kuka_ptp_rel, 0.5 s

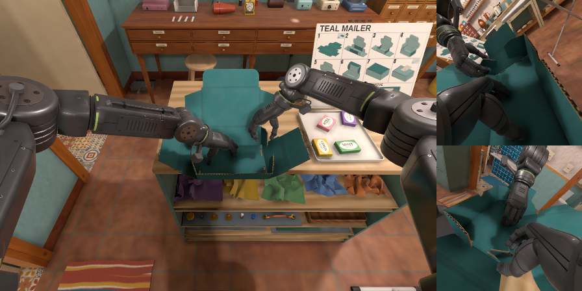R joints 84 28 -101 55 127 -73 -68, 573 -148 887, -19 -11 -98, 0 99 -11, 33, tips 13 16 105, 18 62 105, 4 62 105, -10 62 102, -23 65 92. L joints 92 22 -121 89 97 -22 -8, 519 -10 844, 1 -1 -100, -35 94 -1, 71, tips 13 3 104, 17 -81 105, 3 -81 105, -11 -82 102, -23 -82 89. Torso joints 710. Base. Head 0 50. Camera 129 1 1376, 64 0 -77, 0 -100 0

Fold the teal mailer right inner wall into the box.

R: GRIP(16.9)
R: SET_thumb({thumb_x 0.2, thumb_y 6.8, thumb_z 0.1})
R: SET_index({index_x -0.1, index_y -8.9, index_z 0.1})
R: SET_middle({middle_x 0.1, middle_y -8.9, middle_z 0.0})
R: SET_ring({ring_x 0.0, ring_y -10.1, ring_z 0.1})
R: SET_little({little_x 0.1, little_y -7.8, little_z 0.0})
L: GRIP(75.0)
L: SET_middle({middle_x 0.9, middle_y -0.7, middle_z -0.4})
